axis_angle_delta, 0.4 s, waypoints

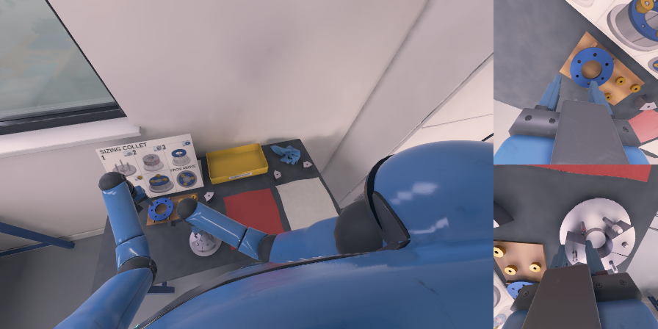R 396 71 56, 0 0 -100, -100 -8 0, 37. L 562 280 117, 1 0 -100, 24 -97 0, 54. Base. Camera 98 -28 876, 54 -22 -81, -38 -92 0

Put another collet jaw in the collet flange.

right position: -0.1 0.0 -0.1; rotation: -0.35 -0.89 -0.29 0.1; gripper: 5.4
left position: 0.0 0.0 0.0
base: 0.0 0.0 0.0
